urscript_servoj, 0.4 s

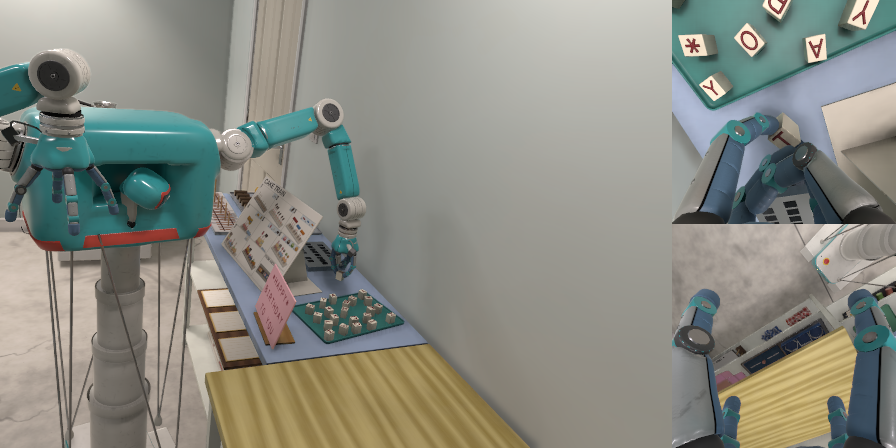R joints 91 52 -49 93 103 -116 -24, 441 -197 442, 0 0 -100, 0 100 0, 126, tips 0 -73 123, 72 0 123, 0 72 123, -72 0 123. L joints 35 115 -94 109 -77 30 -76, 173 623 80, 1 0 -100, 34 -94 0, 0, tips 0 -24 80, 15 0 125, 0 5 96, -15 0 125. Torso joints 538. Base. Camera 1288 -327 759, -73 59 -34, 58 80 15
servoj([1.5959, 0.9018, -0.8636, 1.6302, 1.8049, -2.0177, -0.4193]) # right
rq_move(0) # right
set_thumb([0.000, -0.073, 0.123]) # right
set_index([0.072, 0.000, 0.123]) # right
set_middle([0.000, 0.072, 0.123]) # right
set_ring([-0.072, 0.000, 0.123]) # right
servoj([0.6031, 1.9995, -1.6359, 1.9064, -1.3432, 0.5192, -1.3193]) # left
rq_move(255) # left
set_thumb([0.000, -0.024, 0.080]) # left
set_index([0.015, 0.000, 0.125]) # left
set_middle([0.000, 0.005, 0.096]) # left
set_ring([-0.015, 0.000, 0.125]) # left
set_torso([0.538])
set_base([0.000, 0.000, 0.0000])

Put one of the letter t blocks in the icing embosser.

servoj([0.5877, 2.1314, -1.9954, 1.9316, -0.8879, 0.2513, -1.3481]) # left
set_thumb([0.000, -0.024, 0.084]) # left
set_index([0.000, 0.000, 0.118]) # left
set_middle([0.000, 0.012, 0.085]) # left
set_ring([-0.001, 0.000, 0.118]) # left
set_base([0.000, 0.000, 0.0004])
